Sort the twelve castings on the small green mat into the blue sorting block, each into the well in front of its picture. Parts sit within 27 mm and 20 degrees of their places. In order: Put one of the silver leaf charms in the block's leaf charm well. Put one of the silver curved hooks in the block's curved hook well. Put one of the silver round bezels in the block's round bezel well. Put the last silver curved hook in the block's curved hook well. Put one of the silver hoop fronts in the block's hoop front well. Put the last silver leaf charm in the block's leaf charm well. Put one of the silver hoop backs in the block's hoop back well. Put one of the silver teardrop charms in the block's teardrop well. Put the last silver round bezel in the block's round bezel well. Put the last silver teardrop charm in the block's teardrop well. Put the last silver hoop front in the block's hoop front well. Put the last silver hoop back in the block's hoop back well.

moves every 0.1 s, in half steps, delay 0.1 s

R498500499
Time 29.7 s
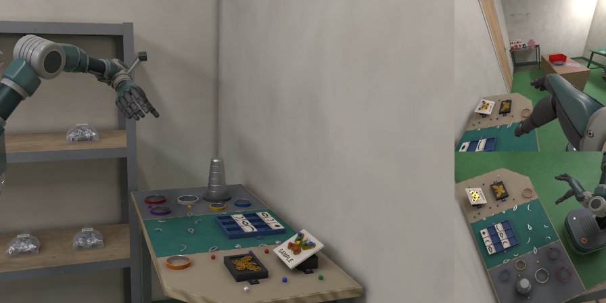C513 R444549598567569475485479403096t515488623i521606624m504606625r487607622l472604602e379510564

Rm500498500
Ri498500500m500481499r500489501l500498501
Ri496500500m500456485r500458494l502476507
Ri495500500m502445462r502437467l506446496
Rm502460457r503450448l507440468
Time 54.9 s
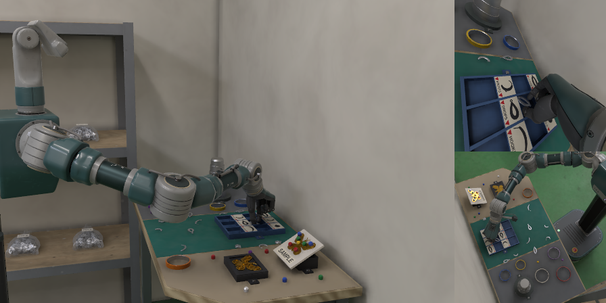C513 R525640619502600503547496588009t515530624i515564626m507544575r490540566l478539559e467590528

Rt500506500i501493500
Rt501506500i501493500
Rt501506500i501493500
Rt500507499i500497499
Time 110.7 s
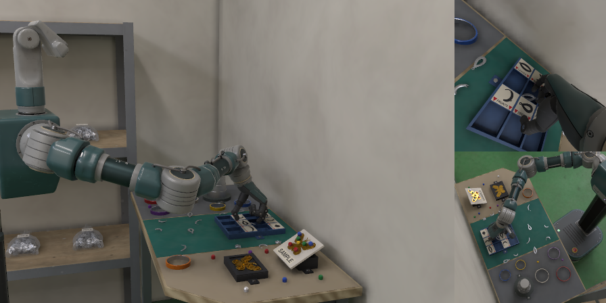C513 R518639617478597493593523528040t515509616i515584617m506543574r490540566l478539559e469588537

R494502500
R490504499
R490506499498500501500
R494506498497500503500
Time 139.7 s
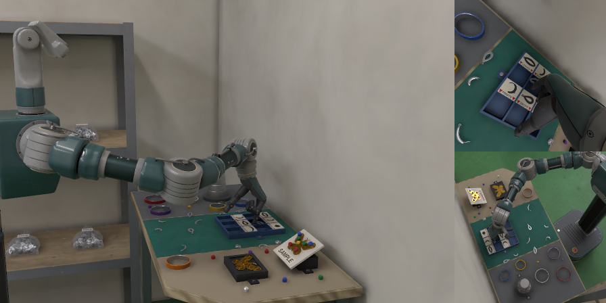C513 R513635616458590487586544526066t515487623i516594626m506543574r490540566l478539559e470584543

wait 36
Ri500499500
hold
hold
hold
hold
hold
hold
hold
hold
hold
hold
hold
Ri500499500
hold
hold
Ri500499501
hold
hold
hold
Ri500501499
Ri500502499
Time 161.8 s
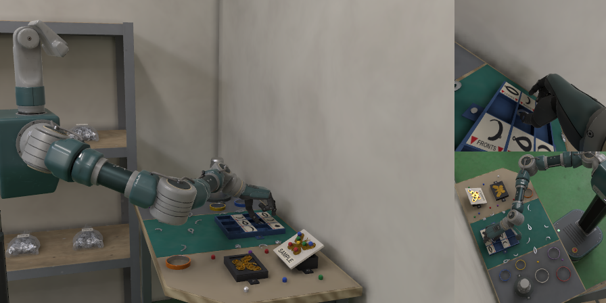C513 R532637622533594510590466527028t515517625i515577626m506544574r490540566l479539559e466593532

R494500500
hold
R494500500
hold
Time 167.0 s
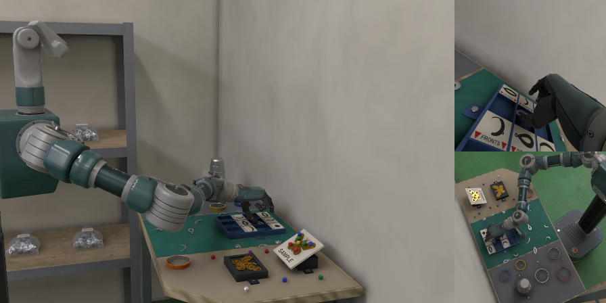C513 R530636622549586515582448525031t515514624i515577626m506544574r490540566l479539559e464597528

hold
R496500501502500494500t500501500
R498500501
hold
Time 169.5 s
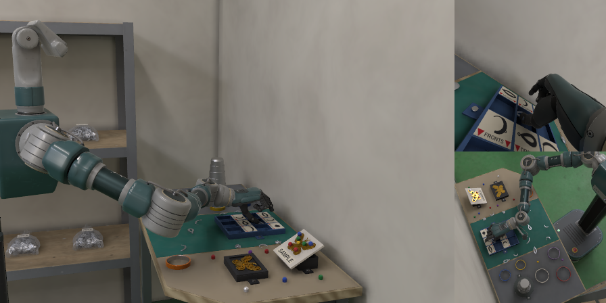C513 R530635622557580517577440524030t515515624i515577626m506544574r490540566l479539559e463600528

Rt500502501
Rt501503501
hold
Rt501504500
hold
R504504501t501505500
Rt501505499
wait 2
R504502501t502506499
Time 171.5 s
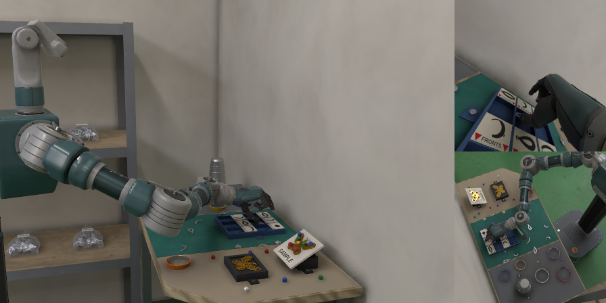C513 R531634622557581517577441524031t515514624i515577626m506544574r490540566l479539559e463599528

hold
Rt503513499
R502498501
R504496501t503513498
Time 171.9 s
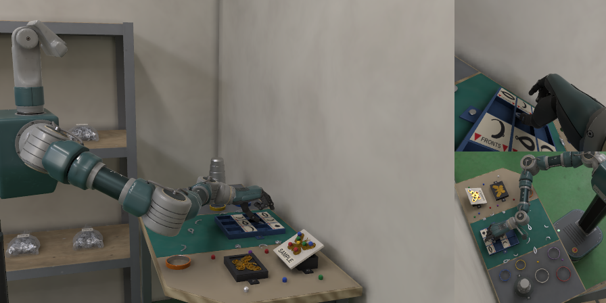C513 R531634622557581517577441524031t515515625i515577626m506544574r490540566l479539559e463599528

Rt503513498
R504498501
Rt499496501
R496494499t498492502
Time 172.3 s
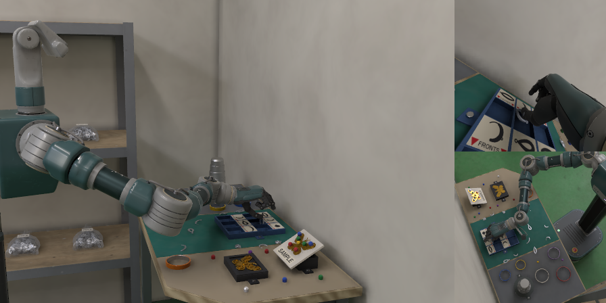C513 R532634622557580517577440524018t517527623i515577626m506544574r490540566l479539559e464599528

R498494501t498491502
hold
R498496501t499497500
hold
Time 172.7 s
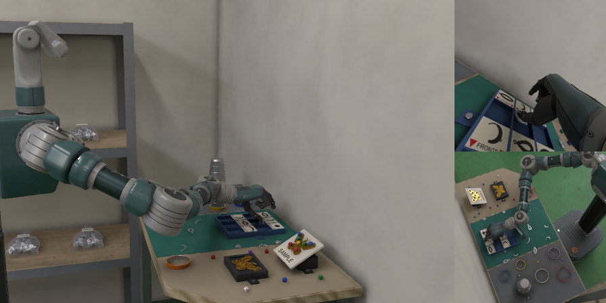C513 R532633622557580517576440524027t515518625i515577626m506544574r490540566l479539559e464599528

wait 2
R494504498
R493508496
R493510496
R494508498
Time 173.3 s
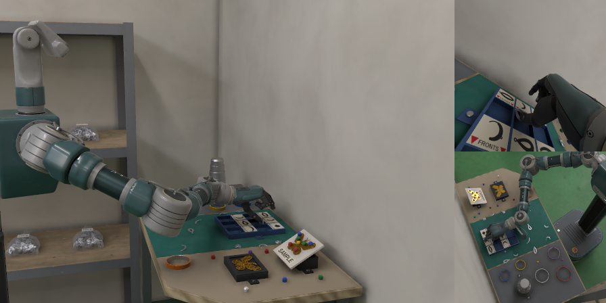C513 R531634622557580517576440524028t515517625i515577626m506544574r490540566l479539559e463599527

R496506501
hold
R499500502e503494503
R501500502
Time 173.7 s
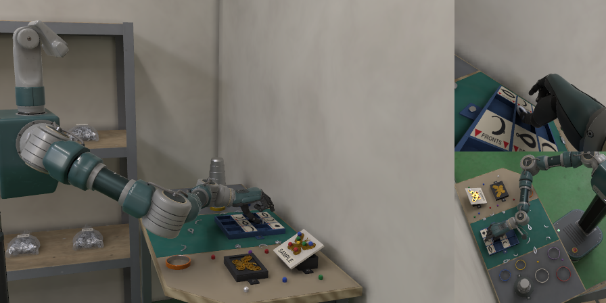C513 R531635621558580517576440524028t515517625i515577626m506544574r490540566l479539559e463600527

R503498503
R503498503
hold
R502498501
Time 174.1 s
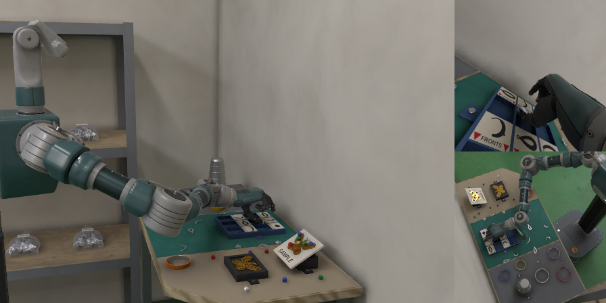C513 R532635622557580517576440524028t515517625i515577626m506544574r490540566l479539559e463599528

hold
R501498502
R499498502
hold
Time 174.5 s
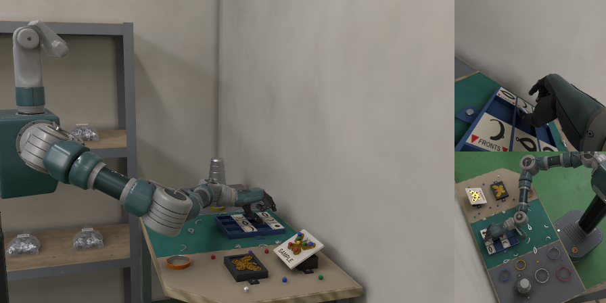C513 R532635622557580517576440524028t515517625i515577626m506544574r490540566l479539559e464599528

hold
hold
R499498502
hold
hold
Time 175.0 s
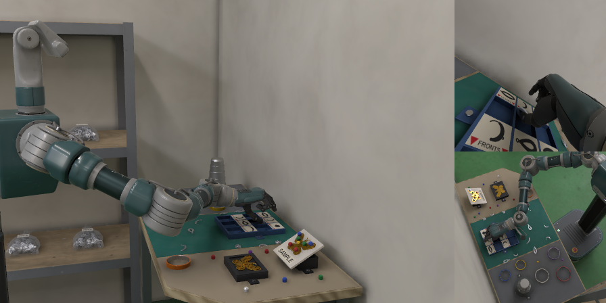C513 R533635622558580517576440524028t515517625i515577626m506544574r490540566l479539559e464599528

hold
R500498500
hold
hold
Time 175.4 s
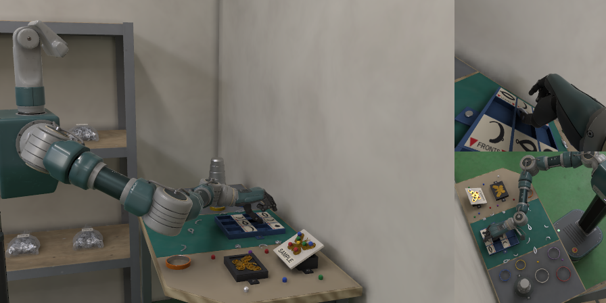C513 R533635622557580517576440524029t515516625i515577626m506544574r490540566l479539559e464599529

hold
Rt501501499
Rt501502499
R499500502
hold
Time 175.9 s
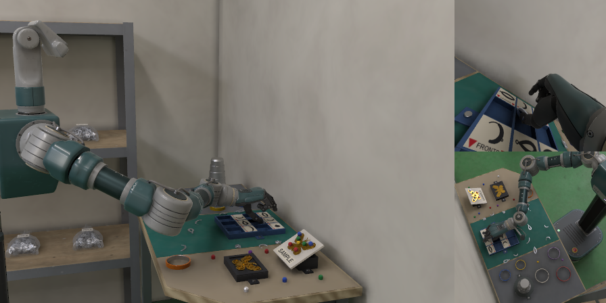C513 R533635622557580517576440524029t515516624i515577626m506544574r490540566l479539559e464599528

R499498502t500502500
hold
hold
R499500502t500503500
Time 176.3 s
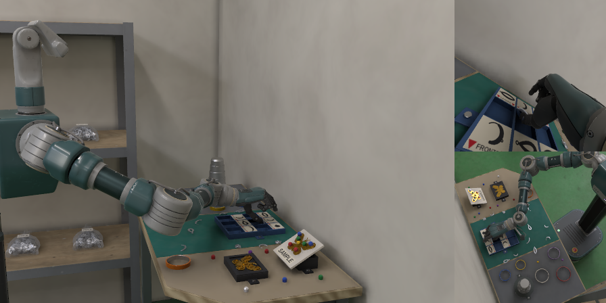C513 R533635622557580517577440524030t515516624i515577626m506544574r490540566l479539559e464599529

R501500502
hold
R500498500t500504501
hold
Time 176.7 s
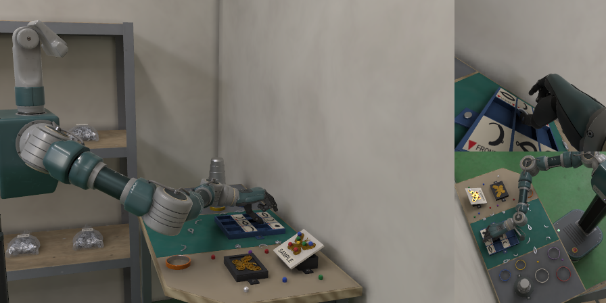C513 R534635622557580517577440524030t515515625i515577626m506544574r490540566l479539559e464599529

Rt500505500
hold
R500498500
R500496500t501505500
R500494500
R500494500t501506500
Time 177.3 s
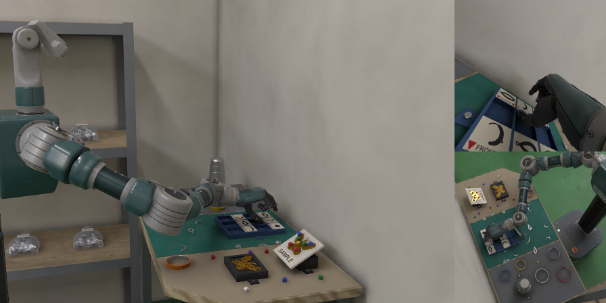C513 R534635622557580517577440524030t515515625i515577626m506544574r490540566l479539559e464599529

R500492500t500507499
hold
hold
Rt500507499
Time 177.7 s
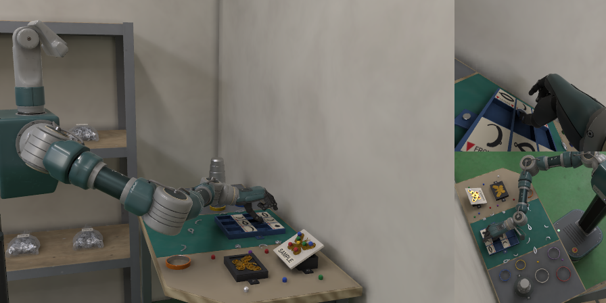C513 R534634622557580517577440524030t515516625i515577626m506544574r490540566l479539559e464599529

hold
Rt500507499
Rt500508499
R501494502
hold
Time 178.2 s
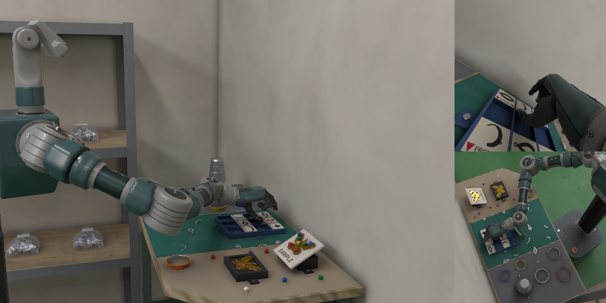C513 R534634622557580517577440524029t515516624i515577626m506544574r490540566l479539559e464599529

R502492501
hold
R502494501t501509499
R502494501
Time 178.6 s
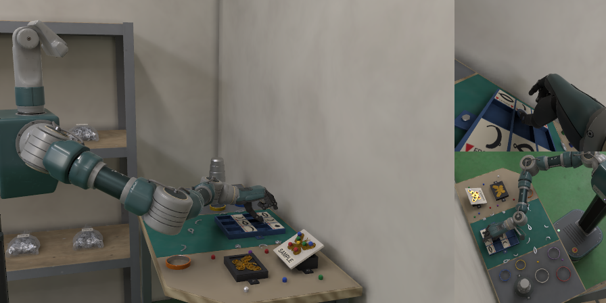C513 R534634622557580517577440524030t515516624i515577626m506544574r490540566l479539559e464598529

hold
hold
Rt501510499
hold
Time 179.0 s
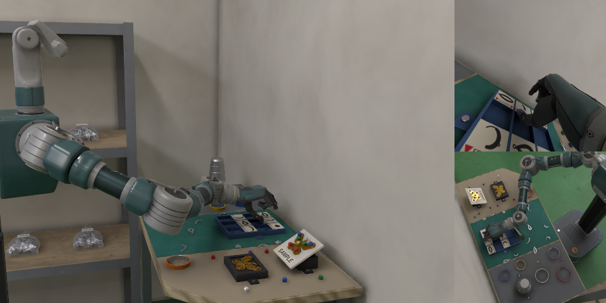C513 R534634622557580517577441524030t515516624i515577626m506544574r490540566l479539559e464598529

R502496501500500500500
R504496501498500506500
R508496502497500512500
R507496504496500515500t501510499
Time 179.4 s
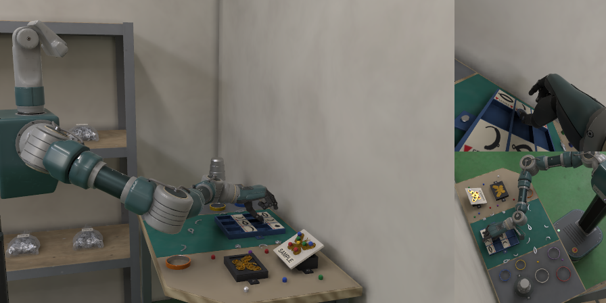C513 R534634622554582516579443524029t515516624i515577626m506544574r490540566l479539559e464598529

R507496504495500517500
R507498504495500519500t501511498
R508498502492500521500t501511498
R508500502492500521500
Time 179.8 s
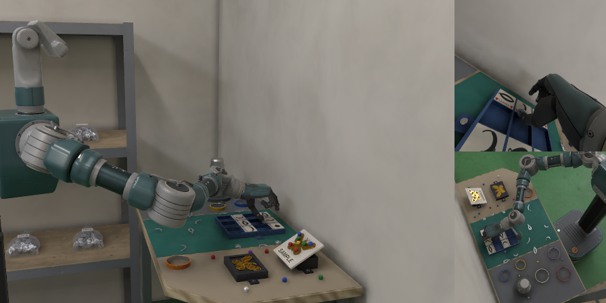C513 R535634623543589513586455526029t515516624i515577626m506544574r490540566l479539559e466595531

R509498505493500519500t501511499e510476517
R507502504495500519500t501509499
R508504502495500517500
R501504502497500512500t500498501
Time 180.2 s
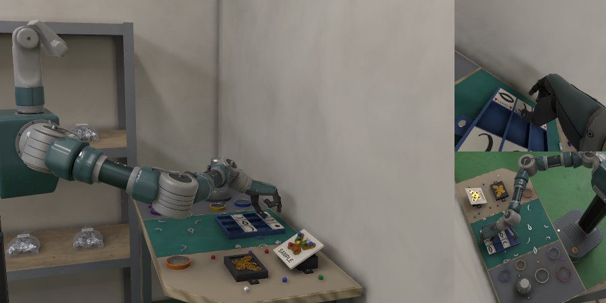C513 R536634623529595509591469528020t516525623i515577626m506544574r490540566l479539559e468590534

Rt499492501
Rt499492501
hold
hold
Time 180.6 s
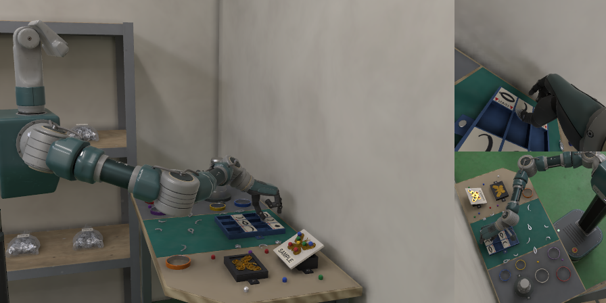C513 R536635623526596508592473528026t515519624i515577626m506544574r490540566l479539559e468589535

Rt500498500
hold
R499498502
R501498502501500498500
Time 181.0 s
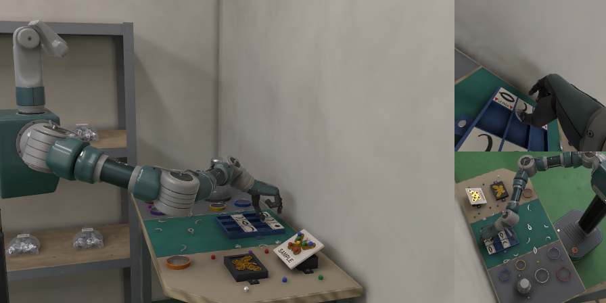C513 R536635623526596508592473528028t515517624i515577626m506544574r490540566l479539559e468589535

R501496502501500496500
R502496501501500496500
R502498501502500494500
R504498501
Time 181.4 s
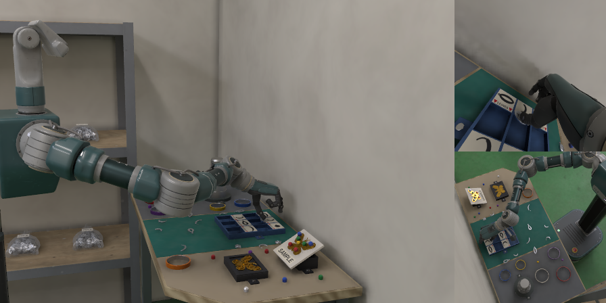C513 R537634623528596509591471528029t515517624i515577626m506544574r490540566l479539559e468590535

R503498503502500494500
hold
R499500502
R498498501501500498500
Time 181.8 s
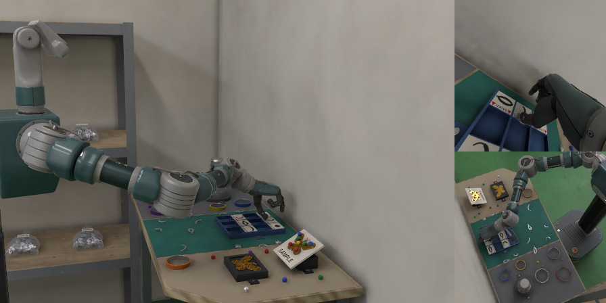C513 R539634624531595509590467527029t515517624i515577626m506544574r490540566l479539559e468590536

hold
hold
R498498499501500496500
R499498502502500492500
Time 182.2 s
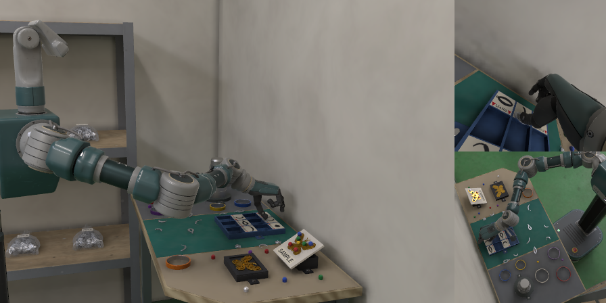C513 R539634624532594510590467527029t515517624i515577626m506544574r490540566l479539559e468590536

R499496502503500490500
R499496502503500490500
R500496500503500490500
R500498500502500492500
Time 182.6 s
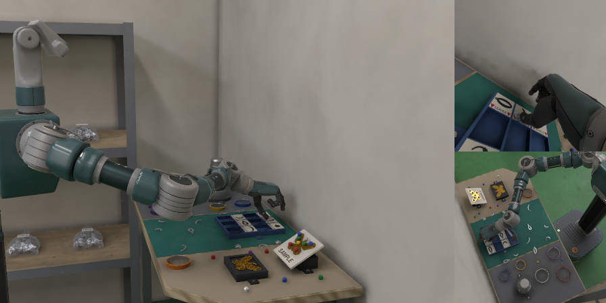C513 R539634624538592511588461527029t515517624i515577626m506544574r490540566l479539559e467592535

R498496501
R498492501
R496484501499500502500
R494480498498500506500
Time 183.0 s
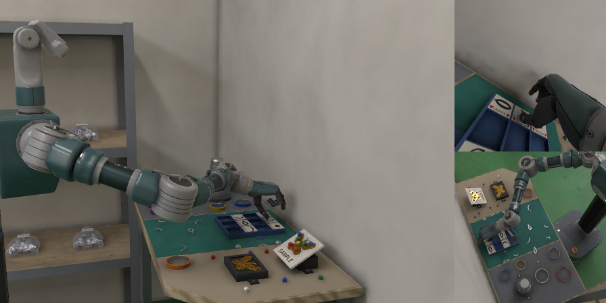C513 R540633624540591512587458526029t515517624i515577626m506544574r490540566l479539559e467592534

R488476499497500512500
R484474498493500519500
R479474494492500523500e511466505
R477478494491500525500
